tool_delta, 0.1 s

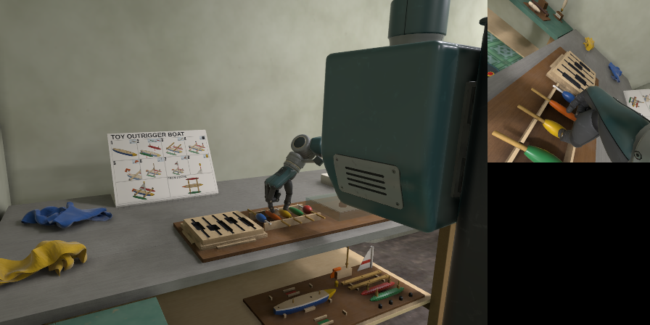R 117 366 1066, -1 100 -1, -89 -1 -46, 22, tips 13 18 125, 15 68 125, 6 43 74, -10 40 66, -22 39 59. Base. Camera 422, 0 20 98, 100 -1 0

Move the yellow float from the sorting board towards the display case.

R509501527502503499485t508522496i500503501m500500500r500500500l500500500 B500500500
